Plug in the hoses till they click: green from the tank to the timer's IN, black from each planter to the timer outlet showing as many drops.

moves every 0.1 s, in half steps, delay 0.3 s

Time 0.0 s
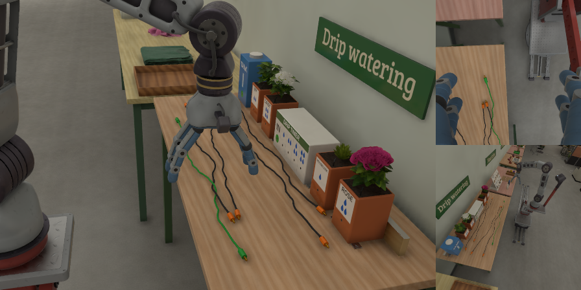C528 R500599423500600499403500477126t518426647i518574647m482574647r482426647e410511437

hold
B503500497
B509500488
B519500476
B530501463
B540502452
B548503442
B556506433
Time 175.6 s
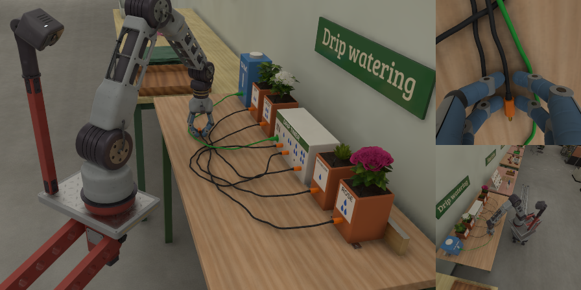C528 R489687637501600497401501485008t518489647i518513646m482515646r482485646e450560582

Rt500506499i500495500
Rt500507499i500494499
Rt500503499i500498499
Rt500515492i500480490m500482493r500518493
Rt500526484i500464478m500466482r500533482
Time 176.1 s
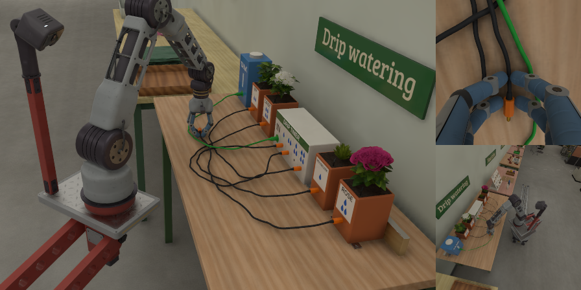C528 R489687637501600497401501485002t518492648i518511648m482516646r482485646e450560582

Rt500534477i500455466m500458471r500542471
hold
Rm500459472r500540472
hold
hold
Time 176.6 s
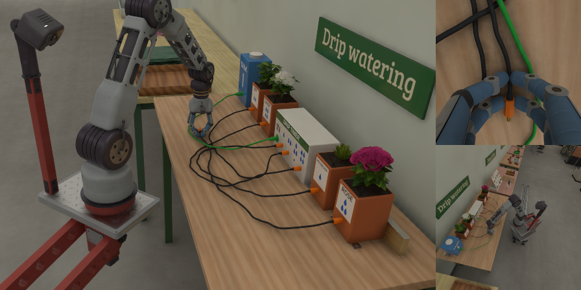C528 R489687637501600497401501485000t518494647i518510647m482513646r482489645e450560582

R502490499
R505476497501502502500
R513454491501508502500
R520440483501514502500
R532430470502524499500
R541432458502534499500
R547446449503540500500
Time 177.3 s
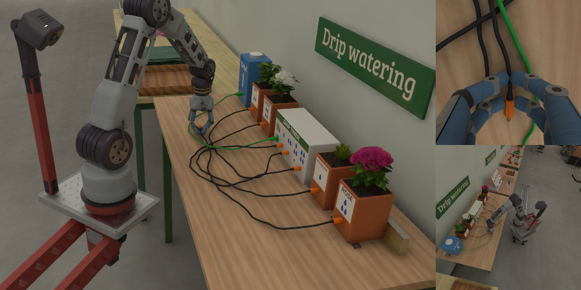C528 R490683636500600497401500487000t518494647i518510647m482513646r482489645e449559579

R549464445503540500500
R548482443503540500500
R549490445502540499500
R548496446502540499500
R546498447502540499500
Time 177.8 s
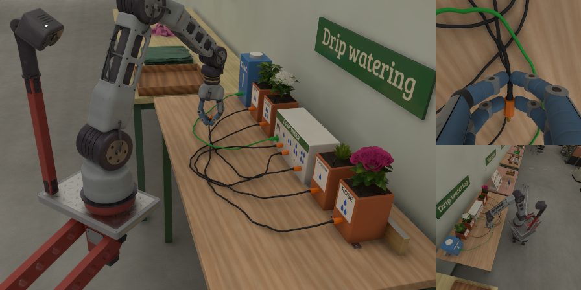C528 R500669625500600499401500515000t518494647i518510647m482513646r482489645e448553567

R544500449502540499500
R543500450502538496500
R543500450502538496500
R546500450502540496500
R547500449502540499500
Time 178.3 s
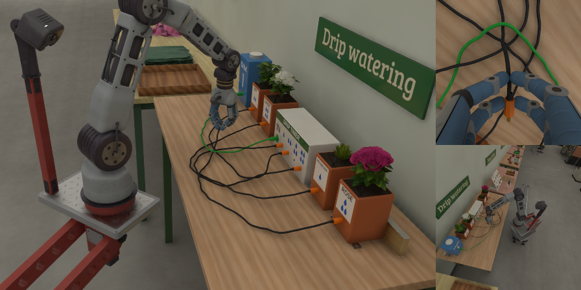C528 R511667612500600502413499549000t518494647i518510647m482513646r482489645e450552561

R547498449502540499500
R549500448500540497500
R550500447500540497500
R554498444502538496500
R557498442502538496500
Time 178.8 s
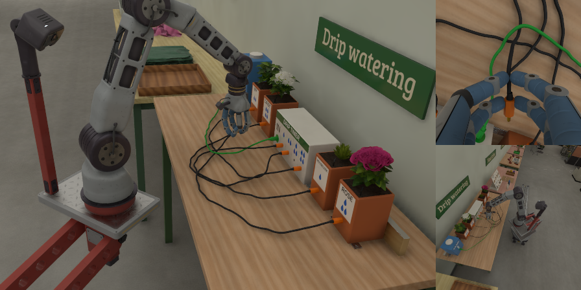C528 R523667599503600503434500575000t518494647i518510647m482513646r482489645e453552556

R555498443500534497500
R550500450499528498500
R536500462499520498500
R526500474500512497500
R512498486
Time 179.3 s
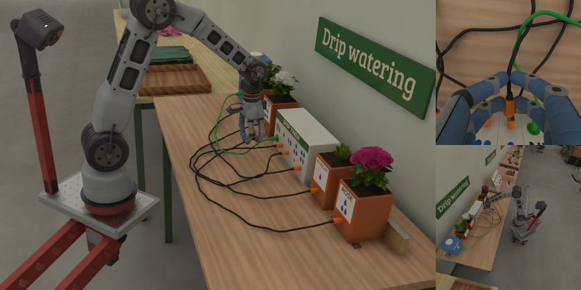C528 R536667585507600503462499593000t518494647i518510647m482513646r482489645e458553552

hold
R500500500
hold
hold
R507502495
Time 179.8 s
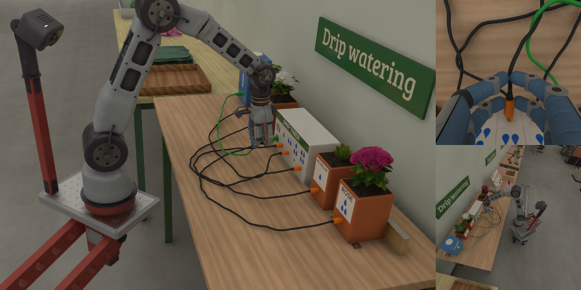C528 R542667578508600503472500596000t518494647i518510647m482513646r482489645e461554551

R514504492
R527510483
R537516476498500501500
R548528468
R550538467
R543546471
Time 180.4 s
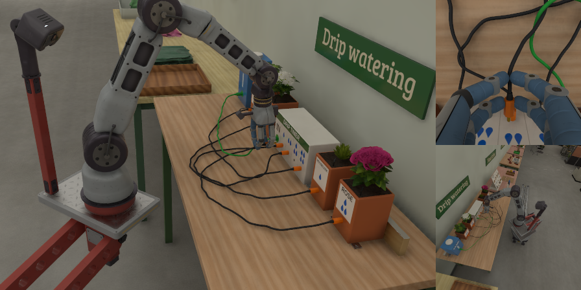C528 R544668577508600503472500596000t518494647i518510647m482513646r482489645e463555551

R529544482500500500500
R516536491
R507524495
R502514499t500532478
hold
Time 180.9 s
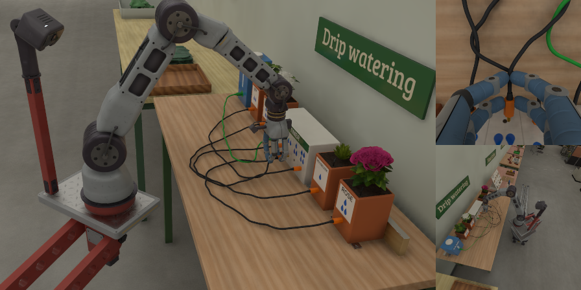C528 R555677570507600502472500596000t518494647i518510647m482513646r482489645e474561550

hold
hold
R500500500
R504498499
R509496499500498500500
R512496499500496500500
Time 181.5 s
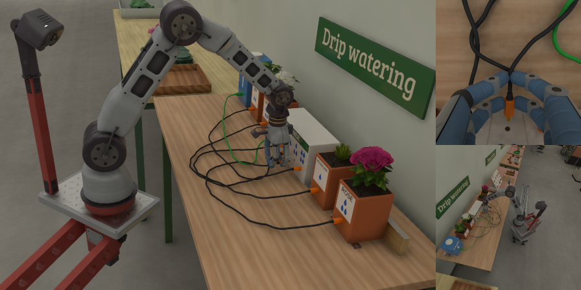C528 R556680569507600502472500596000t518494647i518510647m482513646r482489645e477562550

R511496502
R512496503
R511498502
R511500502
R511498502
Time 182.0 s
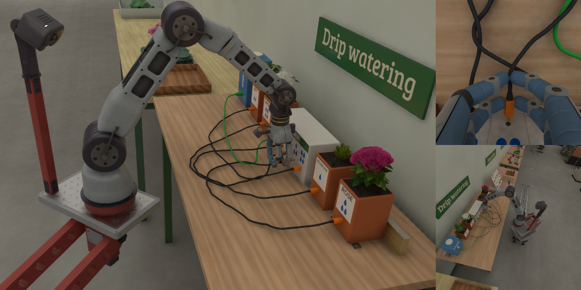C528 R558679569507600502470500596000t518494647i518510647m482513646r482489645e477563550

R512496503
R512494503
R512494503
R512494503
R513496505
